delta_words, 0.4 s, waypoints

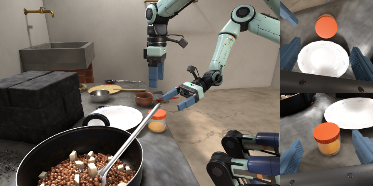R 128 294 696, -85 31 -44, -46 0 89, 94. L 59 190 661, 0 100 0, -31 0 -95, 94. Camera 395, 0 34 94, 100 1 0

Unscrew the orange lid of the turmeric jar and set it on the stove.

R left 2 down 51 near 1 L right 1 down 51 near 1
